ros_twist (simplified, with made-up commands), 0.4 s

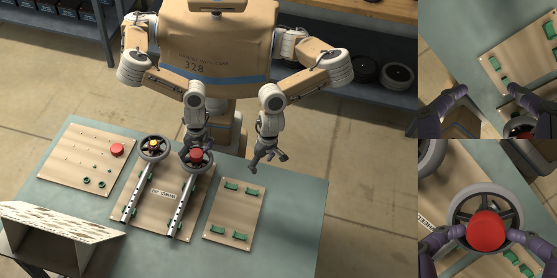R 346 -13 93, 1 2 -100, -62 79 1, 52, tips 0 -37 136, 0 32 131. L 399 220 171, 0 0 -100, 79 -62 0, 57, tips 0 37 146, 0 -36 147. Base. Camera 1173 145 1344, -59 -8 -81, -15 99 1

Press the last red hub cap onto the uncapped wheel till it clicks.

right_twist: {linear: {x: -0.002, y: -0.021, z: 0.086}, angular: {x: 0.01, y: 0.00, z: -0.03}}
right_gripper: {position: 0.065}
right_thumb: {thumb_x: 0.000, thumb_y: -0.003, thumb_z: -0.001}
right_index: {index_x: 0.000, index_y: 0.011, index_z: 0.011}
left_twist: {linear: {x: 0.000, y: 0.000, z: 0.000}, angular: {x: 0.00, y: 0.00, z: 0.00}}
left_gripper: {position: 0.057}
left_thumb: {thumb_x: 0.000, thumb_y: 0.000, thumb_z: 0.000}
left_index: {index_x: 0.000, index_y: 0.000, index_z: 0.000}
cmd_vel: {linear: {x: 0.000, y: 0.000}, angular: {z: 0.000}}
